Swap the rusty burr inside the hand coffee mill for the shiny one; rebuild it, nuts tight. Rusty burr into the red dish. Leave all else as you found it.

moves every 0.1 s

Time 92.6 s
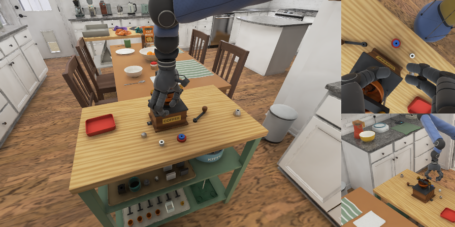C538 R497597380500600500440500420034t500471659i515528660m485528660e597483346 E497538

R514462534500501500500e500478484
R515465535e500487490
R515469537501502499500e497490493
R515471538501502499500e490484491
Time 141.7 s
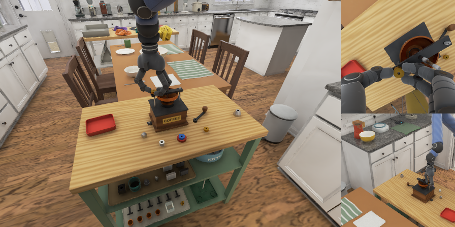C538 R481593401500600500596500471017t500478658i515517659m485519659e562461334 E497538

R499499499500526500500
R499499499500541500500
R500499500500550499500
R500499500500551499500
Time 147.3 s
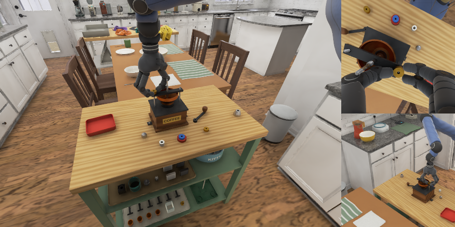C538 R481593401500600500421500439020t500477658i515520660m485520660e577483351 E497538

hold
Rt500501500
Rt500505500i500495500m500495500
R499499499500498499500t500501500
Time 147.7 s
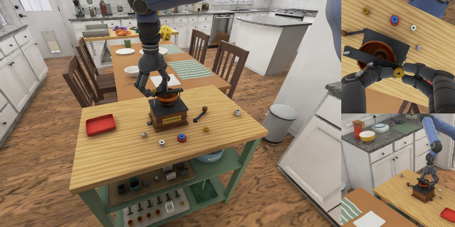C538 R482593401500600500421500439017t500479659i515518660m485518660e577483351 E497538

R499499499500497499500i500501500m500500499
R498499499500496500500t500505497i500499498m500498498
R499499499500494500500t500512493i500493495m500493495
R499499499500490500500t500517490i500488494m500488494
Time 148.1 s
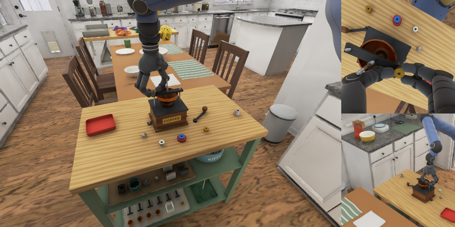C538 R482593401500600500426500433013t500481657i515516658m485516658e577482350 E497538

R498498499500483500500e496495497
R498497499500468500500t500516492i500489495m500488495
R498497499500455500500t500514493i500489496m500489496
R498498498500450500500i500490496m500490496e492486491
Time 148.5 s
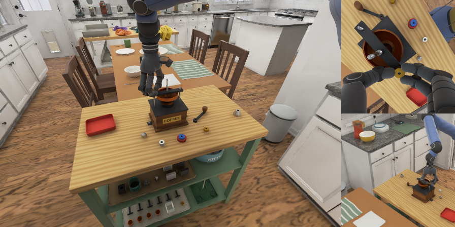C538 R481593401500600499468499405011t500482658i515516659m485515659e575479348 E497538

R498498498500449501500t500512493i500491496m500491496
R498498498500449500500t500511494i500492496m500493496e491485490
R498498498500448500500t500510495i500493497m500494497
R498498498501448500500t500509495i500494497e489485489
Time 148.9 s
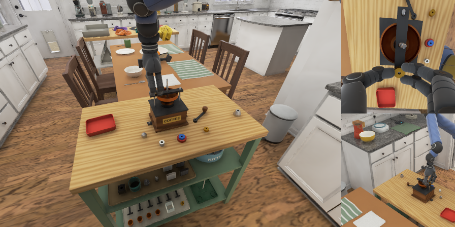C538 R481593401501600499542499409012t500482658i515516659m485516659e571472343 E497538

R499498498500449501500t500508496i500494498
R499498498500449501500m500495498e489485488
R499499499500448500500
R499498498500453500500
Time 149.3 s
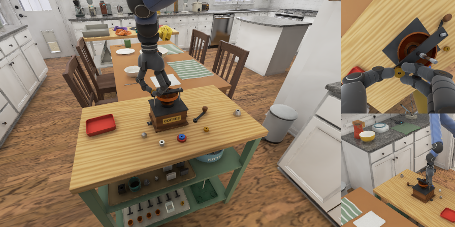C538 R481593401501600500593499463012t500481658i515517659m485516659e565465338 E497538

R500499499500473501500t500508496
hold
hold
R500499499500502500500t500507497i500495498
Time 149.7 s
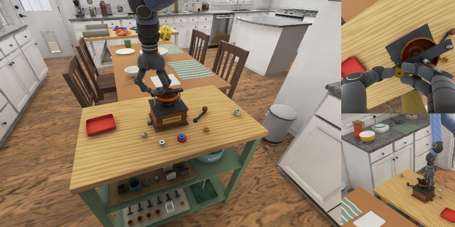C538 R481592401500600500598500478012t500481658i515516659m485516659e565463336 E497538

R500499499500503500500t500503498i500498499m500498499e504508507
R500499500500505500500t500499500i500501500m500501500e507511510
R500499500500507500500t500498500i500502500m500502500e507512510
R499499499501510500500t500498500i500503500m500503500
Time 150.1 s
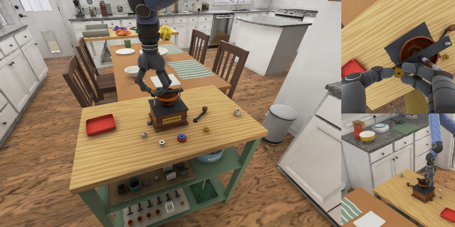C538 R481592401500600500596500472016t500479659i515517659m485517660e567466339 E497538

R499499499500516499500
R499499499500530499500
R499499500500543500500
R500499500501550500500m500501500
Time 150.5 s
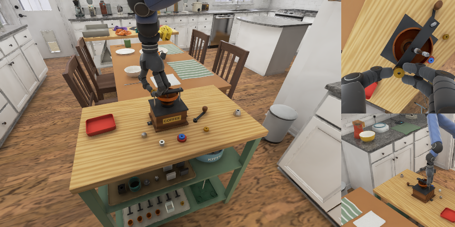C538 R481592401500600500570500428019t500478659i515519659m485519660e570470342 E497538

R500499499500551500500e509517513
R499499498500549499500
R499498499500546499500i500501501
R499499499500544499500e504511507
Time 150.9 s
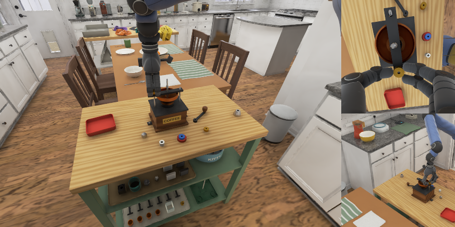C538 R481592401500600500506500400020t500478659i515520660m485520660e574477347 E497538

R500500499500546500500e503508505
R499499498501549500500
R500499498500551499500
R500499498500551499500e504517511
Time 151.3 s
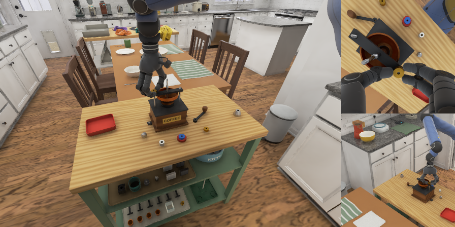C538 R482592401500600500437500422020t500477659i515520660m485520660e576481350 E497538

R499499499500537500500
R499499499500517500500
hold
hold
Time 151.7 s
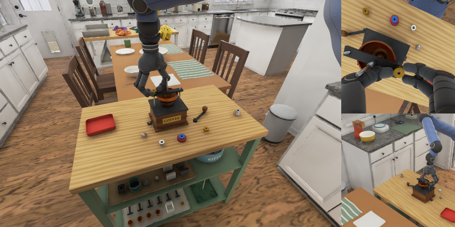C538 R482592401500600500420500440020t500477659i515520660m485520660e577484351 E497538

R499499499500498500500t500506500i500495500m500495500e497496498
R499499499500497500500t500505498i500497499m500497499e495492496
R499498498500496500500t500509495i500493496m500493497
R499499498500494500500t500515490i500489493m500490494
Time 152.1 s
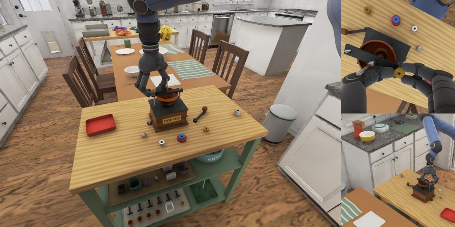C538 R482593401500600500423500436013t500481658i515517659m485517659e576482350 E497538

R498498499500490500500t500515490i500489494m500489494
R498497499501484500500t500516492i500489496m500489495
R498497498501470500500t500515493e494491495
R498497498500456500500t500514493i500490496m500491496
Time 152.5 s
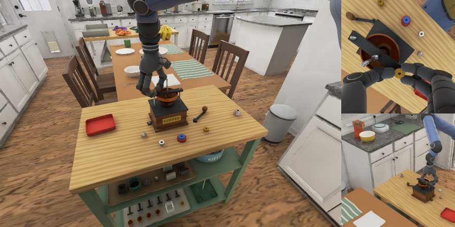C538 R482593401500600500449500414012t500482658i515516659m485516659e575479348 E497538

R497498498500449500500t500512493i500491496m500491496e490486491
R498498498500448500500t500511494i500492497m500493497
R498498498500448500500t500509495i500494497m500494497
R498498498500449500500e489486490
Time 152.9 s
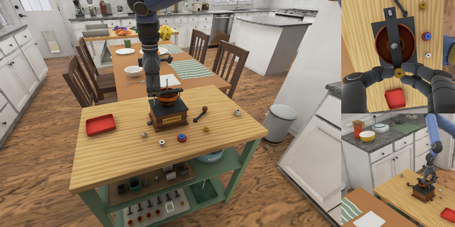C538 R481593401500600499522499402012t500482658i515516659m485516659e572473344 E497538

R498498498500449501500t500508496i500495498m500495498
R499498498500448501500e489485488
R499498498500448500500t500507496m500496498
R499498498501447500500i500495498
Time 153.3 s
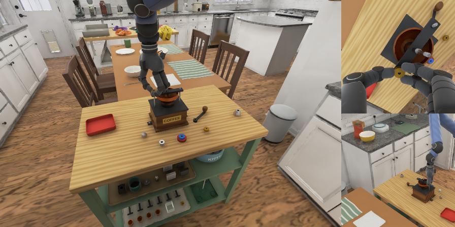C538 R481592401501600500583499445013t500481658i515517660m485516660e566466339 E497538

R500498498500451501500
R500498499500471501500
hold
R500499499500499500500
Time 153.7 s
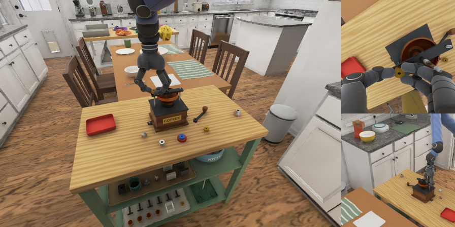C538 R481592401500600500598500478013t500481658i515516660m485516660e564462336 E497538

hold
Rt500505497i500497498m500497498
R500498499500502500500t500502500i500499500m500499500
R500499499500503500500t500499500i500501500m500501500e505507507
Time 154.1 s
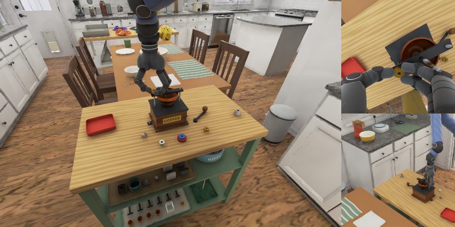C538 R481592401500600500597500477014t500480659i515517660m485517660e564462336 E497538

R500499499500505500500t500498500i500502500m500502500e507511510
R500499500500507500500t500498499i500503500m500503500e507511510
R499499500500510500500
R499499499500517500500
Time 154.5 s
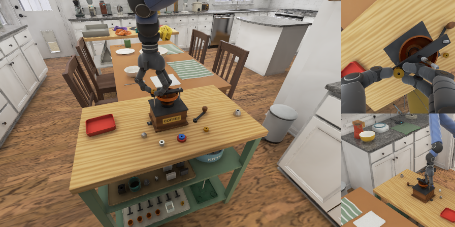C538 R481592401500600500593500464019t500478658i515519660m485520660e567466339 E497538

R499499499501531500500
R499499499501544499500
R500499499500550499500
R499499499500551500500e509518513
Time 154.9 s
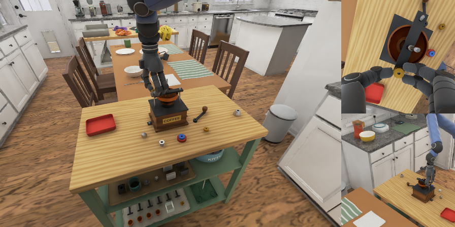C538 R481592401500600500553500415020t500478658i515520660m485520660e571471343 E497538

R499499499500551500500
R499499499500551499500
R500499499500549499500e503510508
R500499499500546499500i500501500e502506505
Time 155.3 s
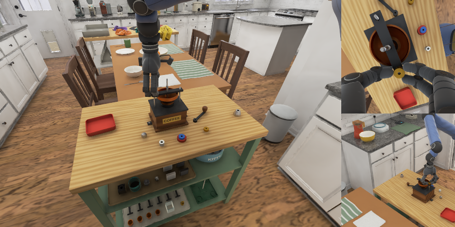C538 R481592401500600500482500402020t500478658i515520660m485520660e574477347 E497538

R499498498501544500500
R499499498500546500500m500501500e506515509
R500500498500548500500
R500499499500535499500
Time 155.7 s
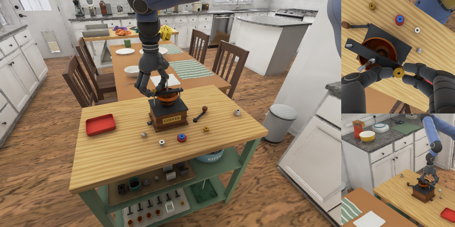C538 R481592401500600500429500429021t500477658i515521660m485520660e577482350 E497538

R499499499500516499500
hold
hold
R499498499500498500500t500502500i500498500m500498500e498496498
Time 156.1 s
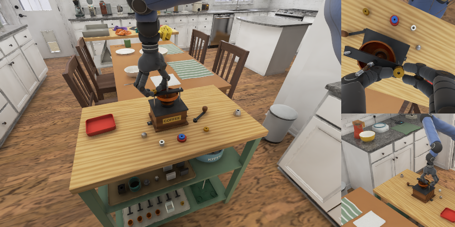C538 R482592401500600500420500440021t500478658i515521660m485521660e577483351 E497538

R499499499500496500500t500505500i500495500m500495500e497493496
R499499499500495500500e497495497
R499499498500494500500t500504498i500498498m500498498
R499499499500490500500t500510494i500494496m500494496
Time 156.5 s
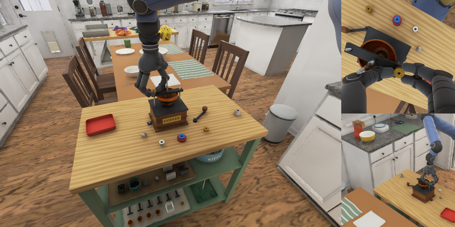C538 R482592401500600500425500433015t500480658i515517660m485517660e576480349 E497538

R499499499500484500500t500515490i500489493m500489493
R498498499500470500500t500514492i500490495
R497497498500457500500t500514493i500489495m500489495e492487492
R497497498500451500500
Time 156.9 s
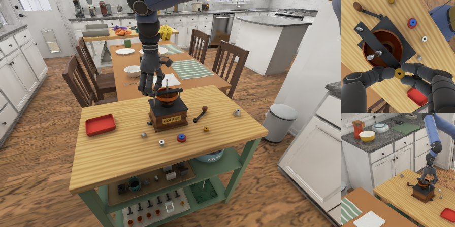C538 R481593401500600500466500406012t500482657i515516658m485516659e574477347 E497538

R498497498500449500500t500513493i500490496m500490496e490485490
R498498498500449501500t500513493i500491496m500491496
R498498498500449501500t500512494i500492497e490485489
R499498498500449500500t500510495i500494497m500493497
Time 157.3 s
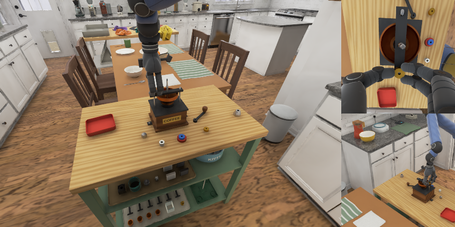C538 R481592401500600499540499408012t500482658i515516659m485516659e570470342 E497538

R498498498501449500500
R499498498501449501500t500509495i500495497m500494497
R499498498500447501500t500508496e486485487
R500498498500452500500i500495498
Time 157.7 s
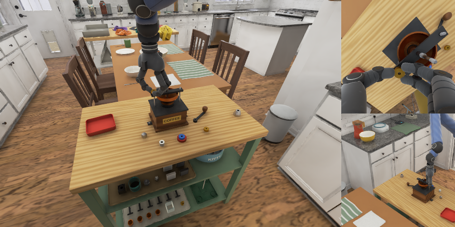C538 R481592401500600500592500462012t500481658i515516659m485517659e565463337 E497538

R500498499500471500500
R500498499500490500500
hold
Rt500507496m500495497
Rt500506497i500496498m500496498
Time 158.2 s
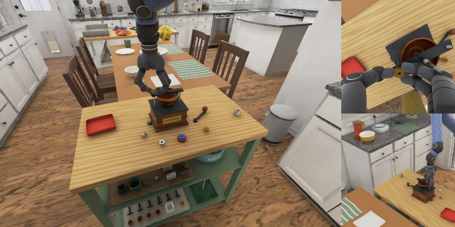C538 R481592401500600500598500478013t500481658i515516659m485517659e562461334 E497538

R500498499500502500500t500502499i500499499m500499499e504506505
R500498499500504500500t500499500i500501500m500501500e506509508
R500499499500505500500t500498500i500502500m500502500
R500499499500506500500t500498500i500503500m500502500
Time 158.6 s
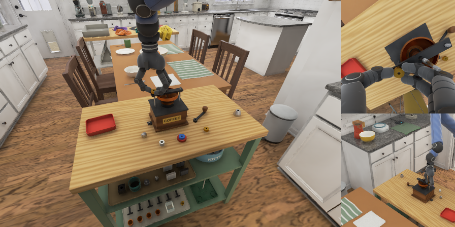C538 R481592401500600500597500474016t500479659i515517659m485518660e564463336 E497538

R499499499500510500500i500502500
R499499499501518500500t500500499
R500499500501533500500
R500499500500546500500
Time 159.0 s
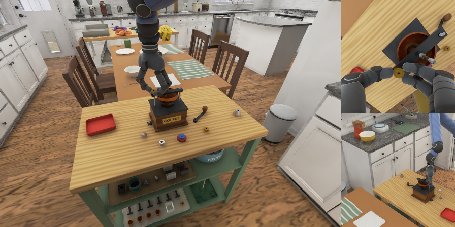C538 R481592401500600500585500447019t500478658i515519660m485519660e567465338 E497538

R500500499500551499500e509517515
R499499499500551499500
R498498499500551500500e508517513
R499499499500551500500
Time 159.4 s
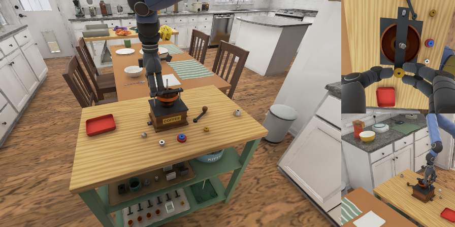C538 R481592401500600500525500403019t500478658i515519660m485519660e572472344 E497538

R500499499500550499500
R500499499500550499500e506516511
R499499498500551499500
R499499498500551499500
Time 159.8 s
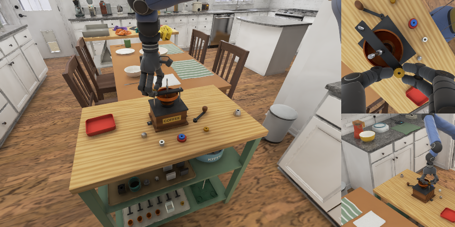C538 R481592401500600500452500412019t500478658i515519660m485519660e575479348 E497538

R499500498500544500500e505515510
R499499498500525500500
hold
R499499499500501499500
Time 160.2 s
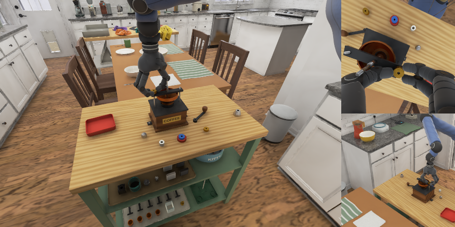C538 R481592400500600500420500439019t500478658i515519660m485519660e577482350 E497538

hold
Rt500500501i500496500m500496500
R499498499501498500500t500503499i500498499m500498499
R499498499501497500500t500509496i500494497m500494497
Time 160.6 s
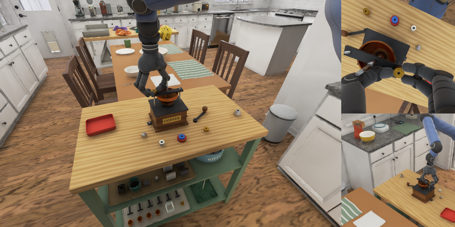C538 R481592401500600500421500439017t500478658i515518660m485517660e576482350 E497538

R499499499500495500500t500514493i500490495m500491495
R499499499500493500500t500514493i500490495m500490495
R499498498500489500500t500514493i500490495m500490495
R498498498500482500500i500489495
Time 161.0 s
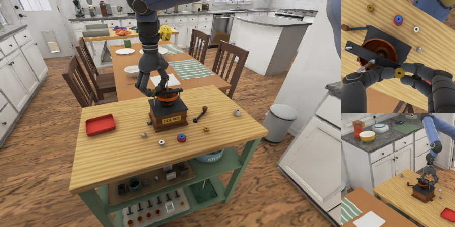C538 R482592401500600500428500431012t500482657i515516659m485516658e576481350 E497538

R498498499500468500500t500513493i500490495m500491496
R498498499500455500500t500512493i500491495m500492496e493488492
R498498498500449500500t500511494i500492496
R498498498500449500500t500510495m500493497e491485490
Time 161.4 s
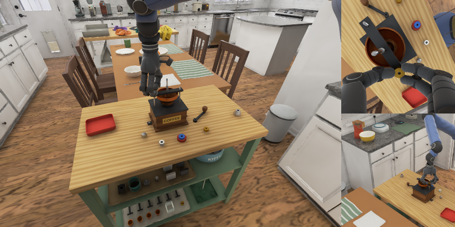C538 R481592401500600500479500402012t500482657i515516659m485516658e574477347 E497538

R498498498500449500500t500509495i500493497
R499498498500449500500m500494497e490485490
R499498498500449501500
R499498498500449501500t500509495i500493497e489486489
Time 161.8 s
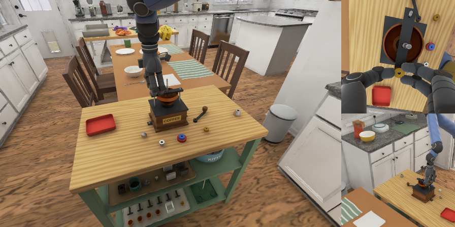C538 R481592401500600500552500415012t500481657i515516659m485516659e570470342 E497538

R499498499500448500500
R499498499500448500500i500494497
R499498499500455500500t500508495m500494497
R500499499500475501500
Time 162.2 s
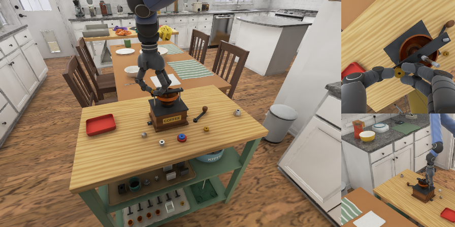C538 R481592401501600500596499472012t500481657i515517659m485516659e564463337 E497538

hold
Rt500507496m500495498
Rt500509495i500493496m500494497
Rt500506497i500496498m500496498
R500498500500502500500t500501500i500499500m500499500
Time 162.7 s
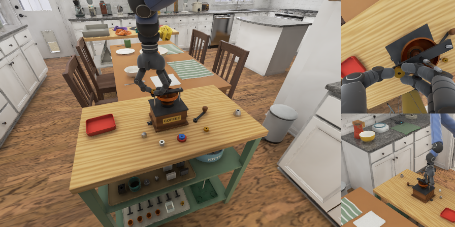C538 R481592401500600500598500478013t500481657i515516659m485516659e565463336 E497538

R500498500500504500500t500499500i500501500m500501500
R500499499500506500500t500498500i500502500m500502500
R500499499500508500500
R499499500500511499500e499503503
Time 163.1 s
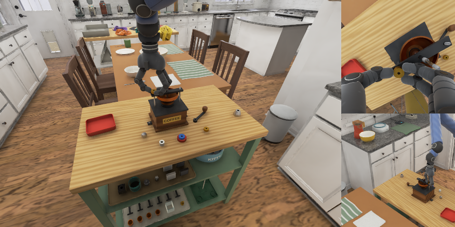C538 R481592401500600500596500471017t500478658i515518659m485518659e566464337 E497538

R499499500500520499500t500500499e505511510
R499499499501534500500e515523519
R500499500501546500500
R500499499500550500500
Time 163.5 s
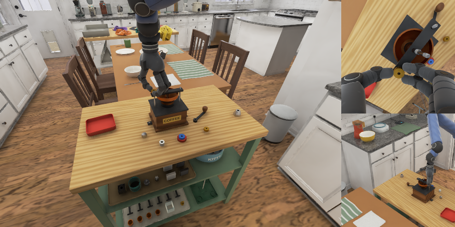C538 R481592401500600500572500431018t500478657i515519659m485519659e571470342 E497538

R499498498500551499500
R499499499500548499500
R499499499500545499500t500501500e505514510
R500500499500544500500e502507505
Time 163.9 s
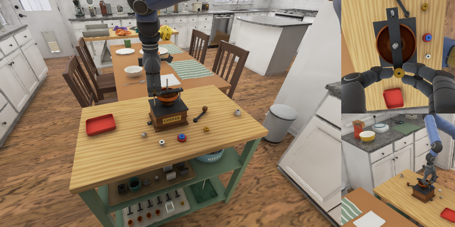C538 R481592401500600500509500400018t500478657i515519659m485519659e574477347 E497538

R499499498500547500500
R499499498500550499500e504513509
R500499499500551499500
R499499498500548499500
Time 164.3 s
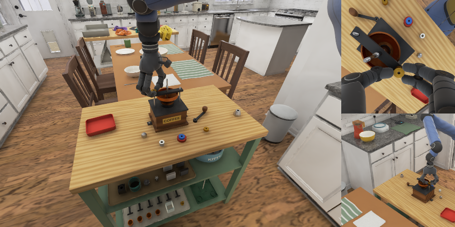C538 R481592401500600500440500420018t500478657i515519659m485519659e576481350 E497538

R499499498500531500500
R499499499500512500500
hold
hold
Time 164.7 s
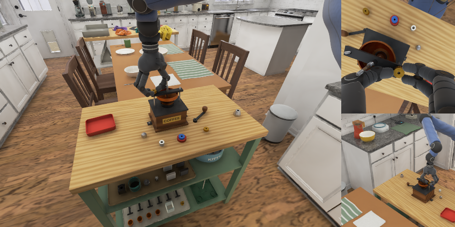C538 R481592401500600500420500440018t500478657i515519659m485519659e577485352 E497538

hold
R499499499500499500500t500500501i500498501m500498501e497495497
R499499499500497500500t500502500i500500501m500499500e496491494
R499498498501495500500t500508497i500495498m500495498
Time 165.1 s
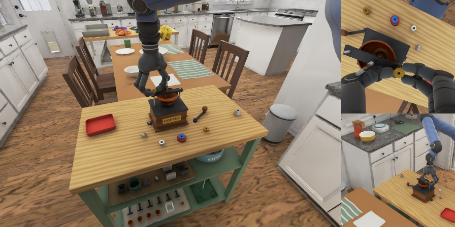C538 R481592401500600499422500438017t500478658i515518660m485518660e576482350 E497538

R499498499501494500500t500514493i500490495m500490495
R499499499500491500500t500516491i500488493m500488494
R498498499500484500500m500490495
R498498498500470500500t500515492i500488495m500489495e494491495
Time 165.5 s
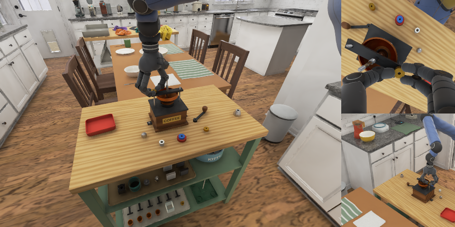C538 R482592401500600500432500427012t500482657i515516658m485515658e576481349 E497538

R498498498500457500500t500514493i500489496m500490496
R498497498500450500500t500513494m500491496
R498498498500449500500t500512494i500491496m500492497e491486491
R498498498500448500500t500511494i500492496m500493497
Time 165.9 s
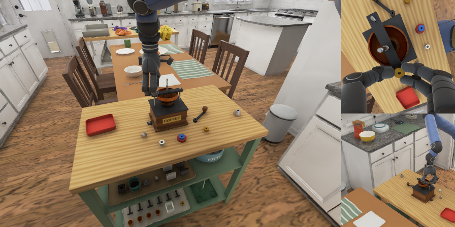C538 R481592401500600499494499400012t500482658i515516659m485515659e573474345 E497538

R499498498500448500500t500510495i500493497m500494497
R499498498500449501500t500509496i500494497m500495497e490485489
R499499498500449501500t500508496
R499498499501448500500m500496498
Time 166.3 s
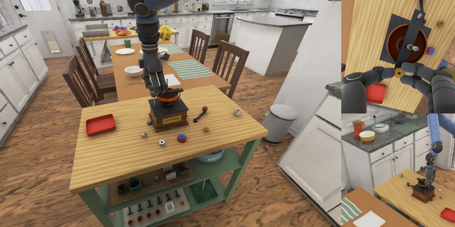C538 R481592401500600499564499423012t500481658i515517659m485516659e568468340 E497538

R499499499501447500500i500494497
R499498499500452501500e488487488
R500498499500471501500m500495497
hold
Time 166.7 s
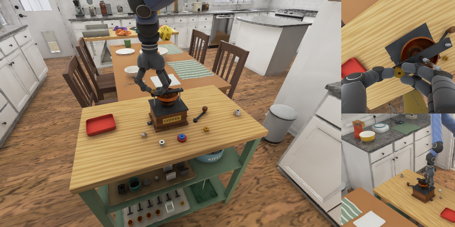C538 R481592401500600500597500477012t500481658i515517659m485516659e564462335 E497538

R500499500500499500500
hold
hold
R500499499500502500500t500506497i500495498m500496498e503506505
